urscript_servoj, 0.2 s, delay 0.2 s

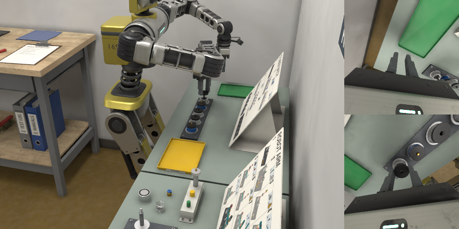R joints 77 -6 -99 98 -103 85 -42, 279 108 74, -1 0 -100, -55 -84 1, 38. L joints 82 80 -97 122 81 -78 55, 340 331 101, 0 -1 -100, 21 -98 1, 20. Torso joints 431. Base. Camera 476 -1458 821, -19 85 -48, 98 21 -1
servoj([1.3444, -0.0994, -1.7249, 1.7054, -1.8054, 1.4752, -0.7271]) # right
rq_move(166) # right
servoj([1.4353, 1.3897, -1.6973, 2.1307, 1.4131, -1.3607, 0.9653]) # left
rq_move(208) # left
set_torso([0.431])
set_base([0.000, 0.000, 0.0000])

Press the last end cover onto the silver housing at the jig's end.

servoj([1.3364, -0.1195, -1.7301, 1.6800, -1.8141, 1.4661, -0.7307]) # right
rq_move(189) # right
servoj([1.4351, 1.3901, -1.6972, 2.1307, 1.4137, -1.3598, 0.9647]) # left
set_base([0.000, 0.000, 0.0001])
